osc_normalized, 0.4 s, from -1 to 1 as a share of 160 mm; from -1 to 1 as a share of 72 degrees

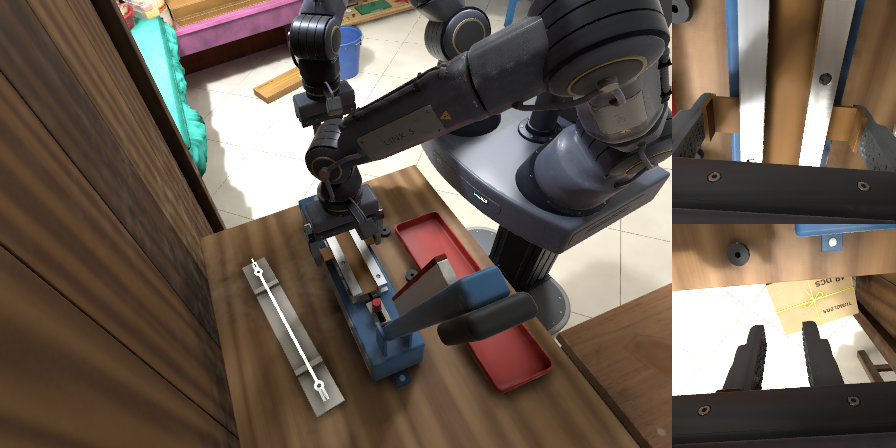R 399 -170 132, 0 0 -100, 99 -12 0, 28. L 487 55 84, 0 0 -100, 99 -13 0, 103. Base. Camera 658 457 666, -24 -60 -76, -88 47 -10

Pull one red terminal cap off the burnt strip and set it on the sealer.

[0.000, 0.000, 0.000, 0.000, 0.000, 0.000, 0.49, 0.003, 0.002, 0.056, 0.000, 0.000, 0.000, -0.70, 0.000, 0.000, 0.000]
